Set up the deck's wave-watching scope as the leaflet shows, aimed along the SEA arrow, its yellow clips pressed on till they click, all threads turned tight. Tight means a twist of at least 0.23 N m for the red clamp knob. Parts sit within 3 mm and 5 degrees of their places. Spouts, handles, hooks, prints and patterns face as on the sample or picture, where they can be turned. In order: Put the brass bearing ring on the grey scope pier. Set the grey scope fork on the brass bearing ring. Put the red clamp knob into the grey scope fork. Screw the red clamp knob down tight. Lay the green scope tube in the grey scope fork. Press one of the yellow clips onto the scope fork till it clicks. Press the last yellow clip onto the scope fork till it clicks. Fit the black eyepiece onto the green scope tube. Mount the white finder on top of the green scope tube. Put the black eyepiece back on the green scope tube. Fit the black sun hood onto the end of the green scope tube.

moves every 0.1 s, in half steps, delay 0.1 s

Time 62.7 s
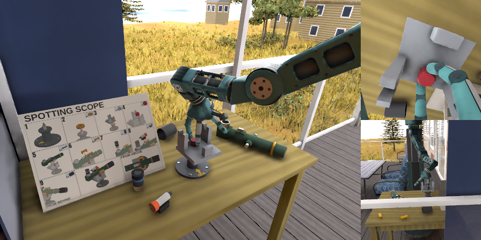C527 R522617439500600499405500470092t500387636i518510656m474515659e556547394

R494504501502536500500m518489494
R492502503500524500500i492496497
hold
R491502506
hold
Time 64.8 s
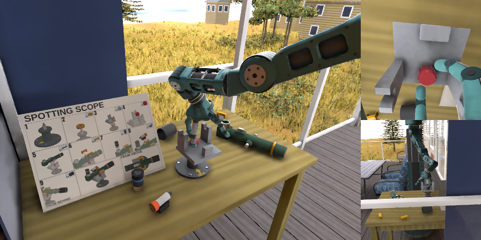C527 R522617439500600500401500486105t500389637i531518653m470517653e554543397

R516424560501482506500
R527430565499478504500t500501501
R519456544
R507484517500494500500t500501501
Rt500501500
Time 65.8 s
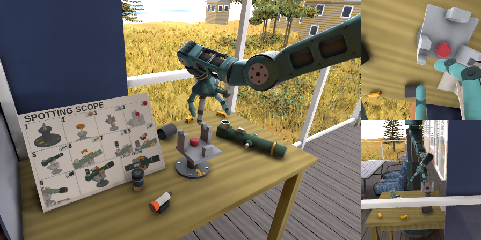C527 R526601452496600500404496472105t500390638i531518653m469518653e558542401

R564464557498468498500t500530512i531518499m469518499
R580484556499464496500t500512503i518510498m482511498
R589516549503468495500m491505499
R590538540508474497500
R591550534510478496500
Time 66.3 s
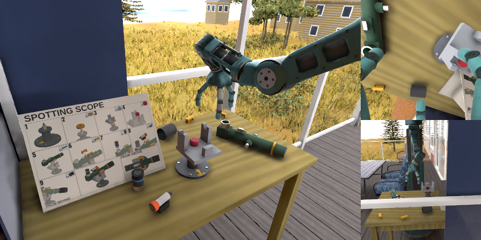C527 R545598466499600499415498447136t500423652i566538653m434538653e571550404

R590550530510480496500
R592550530508482497500
R594548530507482495500
R596548529507480493500
R595546525507478491500
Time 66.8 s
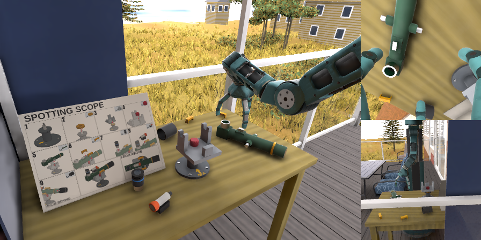C527 R569611474502600506426505433137t500423652i566538653m433539652e586561399

R584556521507476491500
R566572518505476491500
R542566511503484493500
R519534505
R502508502502498500500
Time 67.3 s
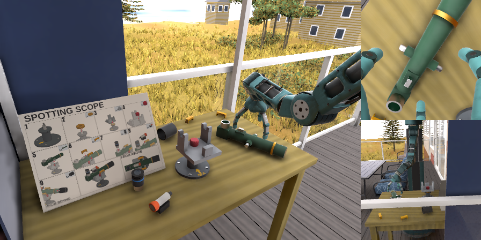C527 R587627479507599510440512421137t500423652i566538653m433539653e593565397

hold
hold
R500536502
R501572506500500498500
R501582506
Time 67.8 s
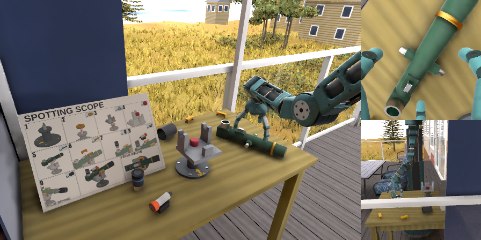C527 R587632479507599510441513420137t500423652i566538653m433539653e593564399

R501568504
R500540500
hold
R500500498
hold
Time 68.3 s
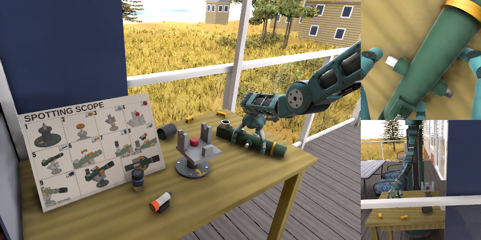C527 R587644480508599510441513420137t500423652i566538653m433539652e591560403

hold
hold
Rt500518502i490494501m510494501
Rt500528504
Rt500526502i491495500m509495500
